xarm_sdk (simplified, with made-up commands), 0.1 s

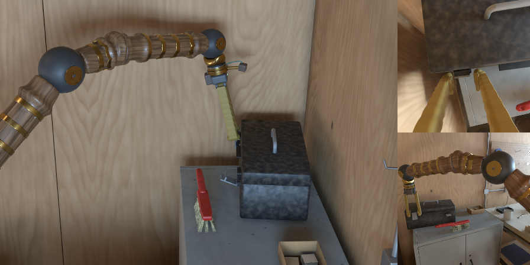R 958 668 149, 26 -2 -97, -11 -99 0, 48. Camera 703 -1391 1089, 6 91 -42, 100 -6 2
arm.set_servo_cartesian([958.1, 667.6, 148.7, -179.7, -15.0, -6.3])
arm.set_gripper_position(291)

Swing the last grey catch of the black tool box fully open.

arm.set_servo_cartesian([958.2, 667.7, 148.3, -179.7, -15.0, -6.3])
arm.set_gripper_position(49)
